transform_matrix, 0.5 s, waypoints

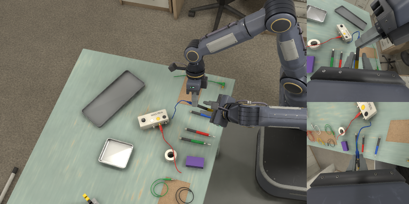R 187 -553 958, 41 3 -91, -91 5 -41, 10. L 201 -512 948, -39 -69 -61, -92 23 33, 26. Camera 948 -432 2313, -47 -18 -86, -17 98 -11
right matrix: -0.031 -0.911 0.412 0.187 -0.998 0.047 0.030 -0.553 -0.046 -0.411 -0.911 0.958; gripper: 0.010
left matrix: 0.091 -0.917 -0.388 0.201 -0.684 0.225 -0.694 -0.512 0.724 0.329 -0.607 0.948; gripper: 0.026

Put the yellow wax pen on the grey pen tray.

right matrix: -0.031 -0.911 0.412 0.186 -0.998 0.047 0.030 -0.556 -0.047 -0.410 -0.911 0.958; gripper: 0.000
left matrix: 0.097 -0.914 -0.393 0.206 -0.680 0.228 -0.697 -0.497 0.727 0.335 -0.599 0.964; gripper: 0.035
